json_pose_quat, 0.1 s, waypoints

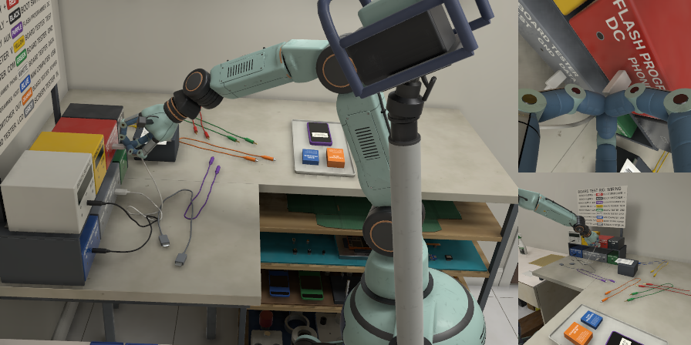R 624 7 1005, 72 21 -66, 56 -74 37, 0, tips 0 -7 133, 6 4 131, -7 6 133. Base. Camera -29 1102 1683, 24 -83 -51, -95 -31 6
{"arm": {"position": [0.624, 0.007, 1.005], "rotation": [0.049, 0.839, 0.358, 0.406], "gripper": 0.000, "thumb": [0.000, -0.007, 0.133], "index": [0.006, 0.004, 0.131], "middle": [-0.007, 0.006, 0.133]}, "base": [0.000, 0.000, 0.000]}

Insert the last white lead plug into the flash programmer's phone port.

{"arm": {"position": [0.622, 0.007, 1.003], "rotation": [0.045, 0.837, 0.364, 0.406], "gripper": 0.041, "thumb": [0.000, -0.031, 0.134], "index": [0.025, 0.015, 0.133], "middle": [-0.026, 0.015, 0.132]}}
